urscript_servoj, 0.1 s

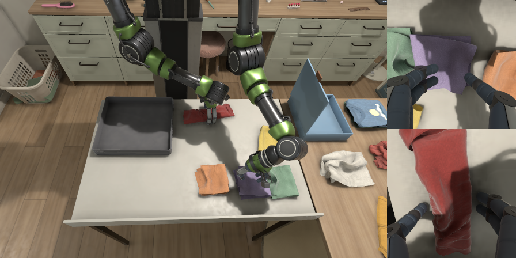R joints -67 9 68 34 -99 57, 178 159 18, 0 0 -100, 99 15 0, 83, tips 0 -50 145, 12 49 147, -12 49 147. L joints 18 13 70 38 -96 71, 522 294 64, 2 0 -100, -1 -100 0, 43, tips 0 31 146, 12 -30 147, -12 -30 147. Torso joints 777. Base. Camera 828 35 868, -55 5 -83, 4 100 3
servoj([-1.1674, 0.1614, 1.1846, 0.5858, -1.7272, 0.9948]) # right
rq_move(88) # right
set_thumb([0.000, -0.050, 0.145]) # right
set_index([0.012, 0.049, 0.147]) # right
set_middle([-0.012, 0.049, 0.147]) # right
servoj([0.3165, 0.2344, 1.2269, 0.6649, -1.6776, 1.2398]) # left
rq_move(167) # left
set_thumb([0.000, 0.031, 0.146]) # left
set_index([0.012, -0.030, 0.147]) # left
set_middle([-0.012, -0.030, 0.147]) # left
set_torso([0.777])
set_base([0.000, 0.000, 0.0000])

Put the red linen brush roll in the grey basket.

rq_move(105) # right
set_thumb([0.000, -0.045, 0.145]) # right
set_index([0.012, 0.044, 0.147]) # right
set_middle([-0.012, 0.044, 0.147]) # right
set_base([0.000, 0.000, -0.0001])
